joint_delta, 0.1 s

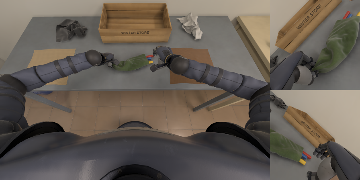R joints 46 49 -72 120 7 -59 68, 535 -128 93, 34 8 -94, 91 23 35, 50, tips 15 14 124, 21 79 125, 4 79 125, -13 80 122, -28 82 109. L joints 52 45 -77 106 30 -60 57, 539 153 19, 0 0 -100, -98 21 0, 0, tips 16 -48 121, 21 -58 126, 4 -51 123, -12 -52 122, -28 -53 110. Torso joints 708. Base. Head 0 66. Camera 110 0 596, 41 0 -91, 0 -100 0

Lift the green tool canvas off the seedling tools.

R500500500500500500500501t500500500i500500500m500500500r500500500l500500500 L506502510509513486507500t502487494i499514495m500502499r500500500l500500500 B500500500
